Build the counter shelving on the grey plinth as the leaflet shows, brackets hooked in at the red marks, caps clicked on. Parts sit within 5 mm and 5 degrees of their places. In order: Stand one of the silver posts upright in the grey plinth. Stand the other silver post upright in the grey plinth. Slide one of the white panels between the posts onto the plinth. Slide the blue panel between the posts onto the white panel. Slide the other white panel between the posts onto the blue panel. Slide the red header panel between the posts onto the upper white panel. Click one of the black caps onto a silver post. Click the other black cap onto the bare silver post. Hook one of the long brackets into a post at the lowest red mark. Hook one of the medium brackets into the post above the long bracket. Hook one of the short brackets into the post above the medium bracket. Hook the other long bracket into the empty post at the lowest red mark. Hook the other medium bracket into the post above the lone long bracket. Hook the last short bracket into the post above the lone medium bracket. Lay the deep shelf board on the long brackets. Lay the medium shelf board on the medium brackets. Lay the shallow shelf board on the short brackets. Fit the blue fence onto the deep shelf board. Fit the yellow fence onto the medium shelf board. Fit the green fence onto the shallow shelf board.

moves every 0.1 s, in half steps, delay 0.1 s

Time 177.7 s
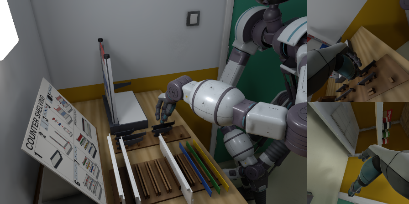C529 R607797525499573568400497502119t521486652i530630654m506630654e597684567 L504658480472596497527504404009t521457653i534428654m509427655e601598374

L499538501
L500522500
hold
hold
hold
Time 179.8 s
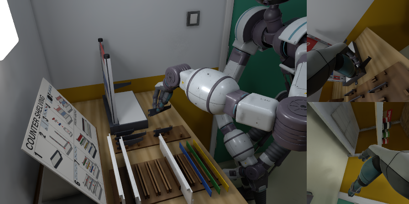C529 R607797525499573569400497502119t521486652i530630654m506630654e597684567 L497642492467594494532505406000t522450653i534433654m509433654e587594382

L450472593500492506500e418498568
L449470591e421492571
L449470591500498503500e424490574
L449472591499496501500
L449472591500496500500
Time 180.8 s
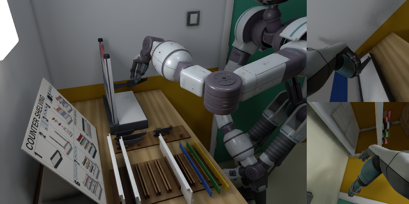C529 R607797525499573569400497502119t521486652i530630654m506630654e597684567 L468626542466594491540506409000t522450653i534433654m508433654e549588426

L446468585504498496500e460482591
L444466583507498496500e465480593
L435472571507498496500
L431480553506498497500
L439492526
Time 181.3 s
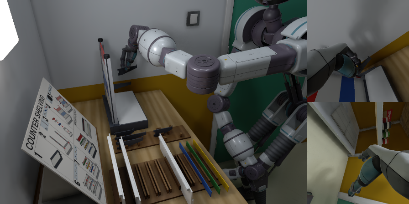C529 R607797525499573568400497502119t521486652i530630654m506630654e597685567 L453618563471596495543508410000t522450653i534433654m508433654e540584451

L452500502
L473502493
L492500494
hold
hold
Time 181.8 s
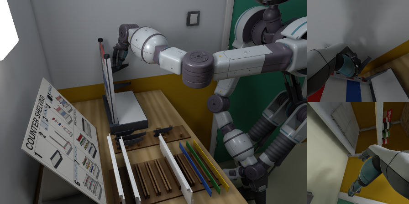C529 R607797525499573569400497502119t521486652i530630654m506630654e597685567 L444618564471596495543509410000t521450653i534433654m508433654e539584456

L489498497
L477496494
L476498493
L480500494
L487500498
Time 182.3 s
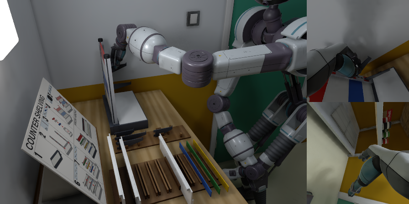C529 R607797525499573568400497502119t521486652i530630654m506630654e597685567 L440617563471596495543509410000t522450653i534433654m508433654e539584458

L493498504499500501500
L497498506
L498500507
L497500508
L497500506500502500500
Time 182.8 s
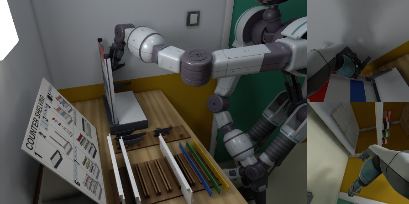C529 R607797525499573568400497502119t521486652i530630654m506630654e597685567 L438617564471595495543508410000t522450653i534432654m508434654e538583460

L499498496500512500500
L499500484500522500500t502471487i497516493m499513493
L498500477500526500500e503508492
L498502477500524500500e503506492
L499506487501514499500e501506496
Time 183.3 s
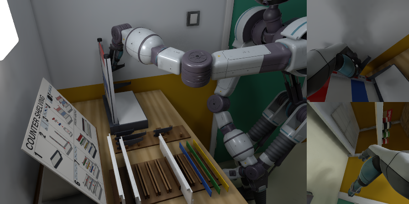C529 R607797525499573568400497502119t521486652i530630654m506630654e597684567 L438617561470595499529508405000t522450653i535433654m507433654e539585459

L503514497
L508516503
L511514503
L508508500
hold
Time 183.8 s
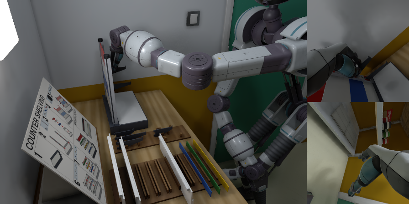C529 R607797525499573568400497502119t521486652i530630654m506630654e597684567 L440620561470595501525509404000t521450653i535433654m507433654e539587458

L501506501
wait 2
L501504499t502478491i496511495m500511494
L501500501t501492497i499504498m500504498
L501498501t500501500i501500500m499500500
L503496500i501500500m500499500
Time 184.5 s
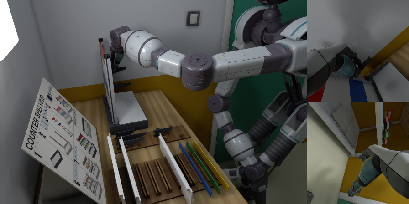C529 R607797525499573568400497502119t521486652i530630654m506630654e597685567 L440620561470596501525509404000t521452653i535432654m507433654e539587458

L507482502i500499500
L511466503t500500499i500499500m500499500
L513458504t500502500i500497500m500497500
L510466502t500505500i500495500m500495500
L506480500i499495500m501495500
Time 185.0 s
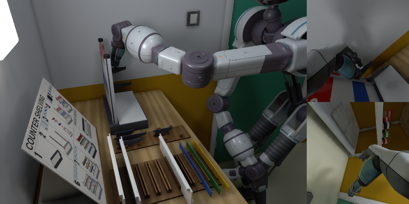C529 R607797525499573568400497502119t521486652i530630654m506630654e597685567 L442612562470596501525509404006t520455653i535429654m507429654e539583457

Lt501504500
Lm501499500
hold
L503500497t500499500i499501500m501501500
L510502482t500497500m501502499
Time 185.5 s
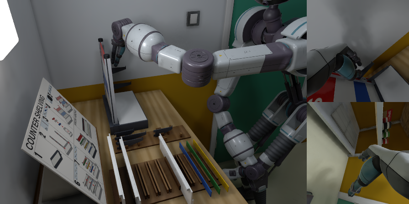C529 R607797525499573568400497502119t521486652i530630654m506630654e597685567 L443611562471596501525508404012t521458653i534426654m509426655e539583456

L519506459497500500500t501487496i499506498m500506497e508500456
L529510435496500499500t500501500i500499500m500501500e515502432
L538510419496500496500t501493498i500504499m500504499e521506421
L544518410497502494500t502486495i499507498m499507497e527514413
L547522410496502496500t500505502i500498501m500497501
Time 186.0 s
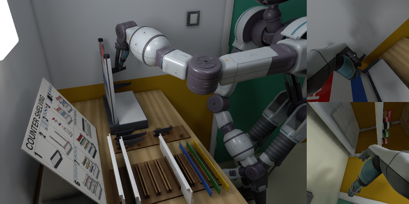C529 R607797525499573568400497502119t521486652i530630654m506630654e597684567 L451614544472596498525505403000t523447650i533431653m509433652e544585438

L548532412i501496502
L547536416497500497500t499510503
L548546417e547524416
L548552420499500499500
L542554420499500501500
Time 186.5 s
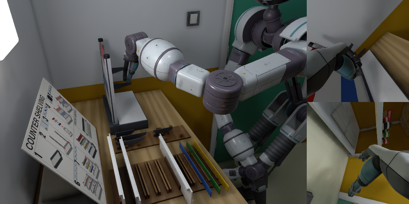C529 R607797525499573568400497502119t521486652i530630654m506630654e597685567 L465625521473596496525503403009t521456653i534427655m509427654e556592414

L532556418
L521556415499500501500
L510554412500500503500e553524443
L496552409500500503500e549518450
L486548408501498504500e543518458
